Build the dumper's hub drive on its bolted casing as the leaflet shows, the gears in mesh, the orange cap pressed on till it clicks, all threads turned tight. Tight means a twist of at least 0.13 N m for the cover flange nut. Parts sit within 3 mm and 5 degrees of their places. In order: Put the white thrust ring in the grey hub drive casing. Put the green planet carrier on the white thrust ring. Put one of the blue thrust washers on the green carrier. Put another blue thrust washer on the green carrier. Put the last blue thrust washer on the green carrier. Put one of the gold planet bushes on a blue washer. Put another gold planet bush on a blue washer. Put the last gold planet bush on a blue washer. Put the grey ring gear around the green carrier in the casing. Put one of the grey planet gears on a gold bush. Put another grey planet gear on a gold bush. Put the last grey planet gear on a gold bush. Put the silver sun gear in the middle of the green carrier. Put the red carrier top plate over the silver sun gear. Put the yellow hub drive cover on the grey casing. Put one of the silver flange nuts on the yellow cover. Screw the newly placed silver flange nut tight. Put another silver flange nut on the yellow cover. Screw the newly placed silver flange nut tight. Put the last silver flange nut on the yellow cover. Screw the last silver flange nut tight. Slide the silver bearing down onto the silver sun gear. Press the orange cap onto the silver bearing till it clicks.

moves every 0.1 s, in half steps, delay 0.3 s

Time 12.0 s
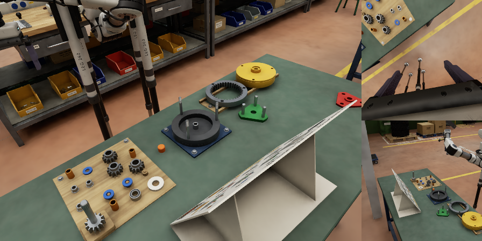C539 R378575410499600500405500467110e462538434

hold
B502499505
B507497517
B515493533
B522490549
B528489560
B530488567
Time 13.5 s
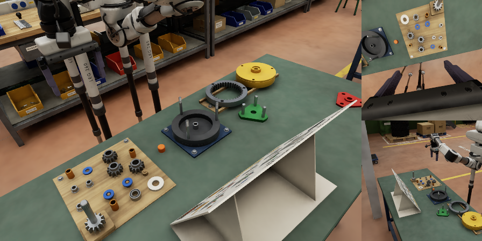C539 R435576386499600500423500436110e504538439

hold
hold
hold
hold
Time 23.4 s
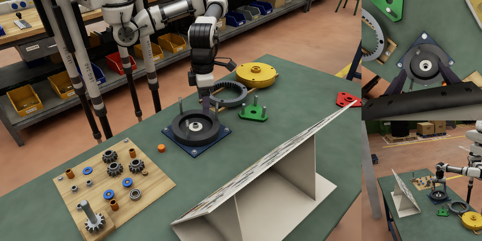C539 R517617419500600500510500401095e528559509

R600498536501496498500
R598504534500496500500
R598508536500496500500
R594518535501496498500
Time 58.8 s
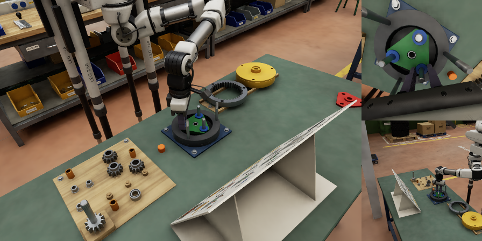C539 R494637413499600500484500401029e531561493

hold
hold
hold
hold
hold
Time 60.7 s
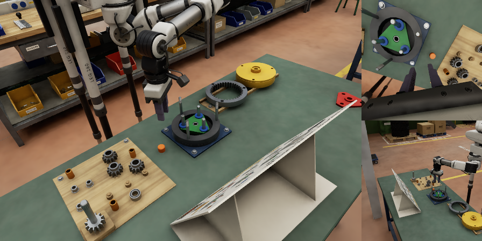C539 R475619402500600500472500404032e527551474

R418536455500512500500
R441540466500510500500
R464538480497510501500
R484524491
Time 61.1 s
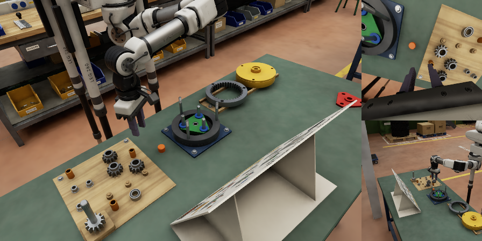C539 R459624393500600501466501406032e523552457

hold
R500500500500500500500
hold
hold
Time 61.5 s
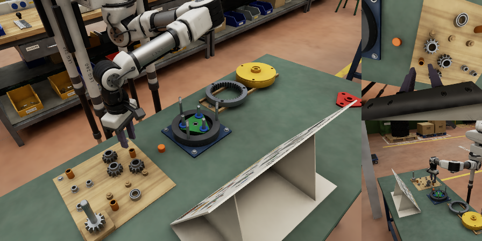C539 R452630389500600500461500408032e519556447

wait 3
R502520501
R502538501
R502548501
R499546502
R499538502
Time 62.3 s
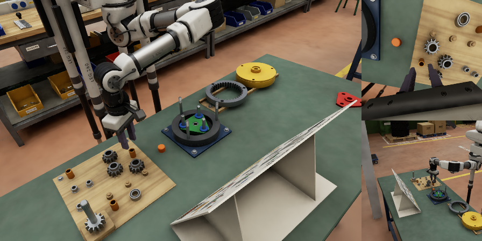C539 R453633389500600500461500408032e519556447

R500528500
R502516501
hold
R500500500
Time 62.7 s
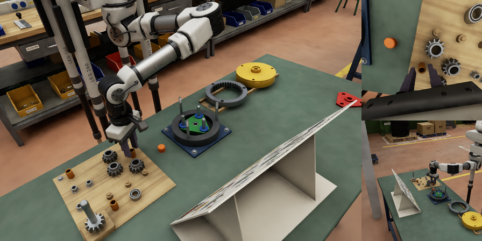C539 R453641389500600500461500408032e519561445

R500498500503500499477
hold
R500500500500500500500
hold
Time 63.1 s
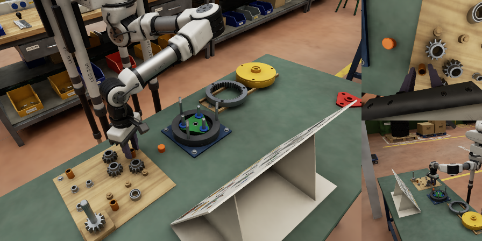C539 R453643389500600500461500408032e519562445

hold
hold
hold
hold
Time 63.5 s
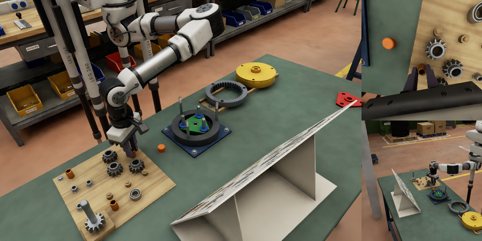C539 R453643389500600500461500408019e519562445

R502474501
R507448504
R524434523
R545436542
R569448554
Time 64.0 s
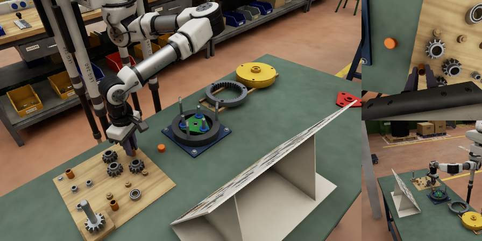C539 R453639389500600500461500408018e519561445

R580462559
R589468556
R594470547
R600470536
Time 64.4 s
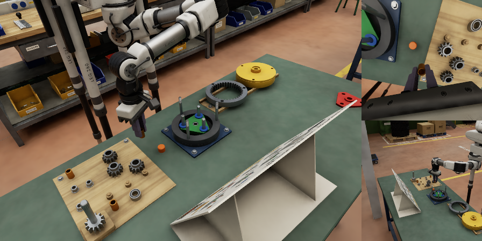C539 R464627398500600500461500408018e524554459

R603468527
R604468515500498500500
R604470504
R601478495
